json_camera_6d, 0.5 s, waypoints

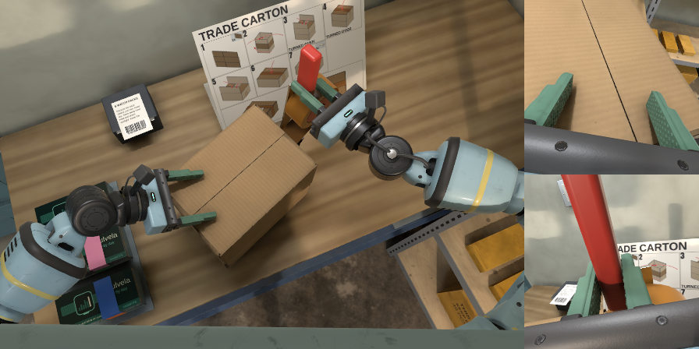R 76 -169 725, -68 -69 26, 73 -64 22, 22. L -117 41 779, 83 -10 55, 32 89 -32, 80. Base. Camera 967, -1 -34 -94
{"right": {"position": [0.076, -0.169, 0.725], "rotation": [-0.016, -0.341, -0.940, 0.734, -0.643, 0.220], "gripper": 0.022}, "left": {"position": [-0.117, 0.041, 0.779], "rotation": [0.463, -0.446, -0.766, 0.321, 0.890, -0.324], "gripper": 0.080}, "base": [0.000, 0.000, 0.000]}

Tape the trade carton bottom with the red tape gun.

{"right": {"position": [0.065, -0.181, 0.665], "rotation": [0.008, -0.357, -0.934, 0.724, -0.642, 0.251], "gripper": 0.000}, "left": {"position": [-0.120, 0.048, 0.798], "rotation": [0.497, -0.450, -0.742, 0.320, 0.890, -0.326], "gripper": 0.080}, "base": [0.000, 0.000, 0.001]}
